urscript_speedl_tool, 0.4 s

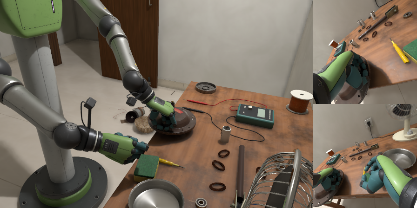R -42 497 618, 53 51 68, 80 -3 -60, 5, tips 18 33 107, 18 61 108, 6 44 74, -10 40 66, -22 39 59. L 39 556 767, 9 100 -1, -98 9 19, 0, tips 18 -35 106, 19 -54 109, 6 -44 69, -9 -40 61, -21 -39 55. Camera 1318, 1 50 87, 100 -1 0

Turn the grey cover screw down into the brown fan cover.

speedl(in_tool([0.000, 0.000, 0.000, 0.00, 0.00, 0.00]), a=5) # right
rq_move(242) # right
set_thumb([0.000, 0.000, 0.000]) # right
set_index([0.000, 0.000, 0.000]) # right
set_middle([0.000, 0.000, 0.000]) # right
set_ring([0.000, 0.000, 0.000]) # right
set_little([0.000, 0.000, 0.000]) # right
speedl(in_tool([0.005, -0.003, -0.001, 0.01, 0.09, 1.14]), a=5) # left
rq_move(255) # left
set_thumb([0.000, 0.000, 0.000]) # left
set_index([0.000, 0.000, 0.000]) # left
set_middle([0.000, 0.000, -0.010]) # left
set_ring([0.000, -0.001, -0.008]) # left
set_little([-0.001, -0.003, -0.006]) # left
